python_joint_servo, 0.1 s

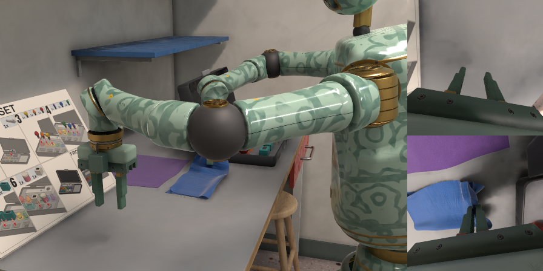R joints 101 31 -100 100 -119 89 -137, 515 -105 37, 1 8 -100, 0 -100 -8, 6. L joints 96 50 -82 80 122 -113 -24, 590 352 91, -1 1 -100, -100 0 1, 41. Torso joints 218. Base. Camera 137 1093 469, 30 -91 -27, -95 -31 -1
right.servo_j([1.767, 0.540, -1.739, 1.743, -2.077, 1.562, -2.397])
right.gripper.move(0.006)
left.servo_j([1.684, 0.879, -1.425, 1.391, 2.126, -1.978, -0.420])
left.gripper.move(0.041)
torso.move(0.218)
base.move(0.000, 0.000, 0.000)

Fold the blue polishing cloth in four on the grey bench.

right.servo_j([1.809, 0.491, -1.739, 1.727, -2.063, 1.613, -2.389])
right.gripper.move(0.004)
left.servo_j([1.683, 0.879, -1.424, 1.391, 2.125, -1.977, -0.421])
